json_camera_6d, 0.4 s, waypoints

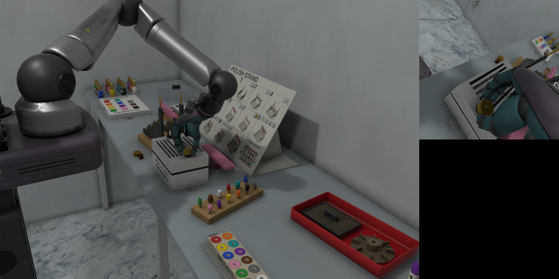R -65 27 1118, 0 92 40, -79 -24 56, 30, tips 16 24 125, 24 69 125, 6 69 125, -10 40 66, -21 39 59. Base. Camera 599, 1 -92 -40
{"arm": {"position": [-0.065, 0.027, 1.118], "rotation": [-0.609, 0.317, -0.727, -0.793, -0.244, 0.558], "gripper": 0.030, "thumb": [0.016, 0.024, 0.125], "index": [0.024, 0.069, 0.125], "middle": [0.006, 0.069, 0.125], "ring": [-0.010, 0.040, 0.066], "little": [-0.021, 0.039, 0.059]}, "base": [0.000, 0.000, 0.000]}

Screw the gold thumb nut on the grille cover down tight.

{"arm": {"position": [-0.065, 0.026, 1.117], "rotation": [0.395, 0.372, -0.840, -0.919, 0.155, -0.363], "gripper": 0.020, "thumb": [0.015, 0.030, 0.124], "index": [0.024, 0.066, 0.125], "middle": [0.006, 0.064, 0.125], "ring": [-0.010, 0.040, 0.066], "little": [-0.021, 0.039, 0.059]}, "base": [-0.001, 0.000, 0.000]}
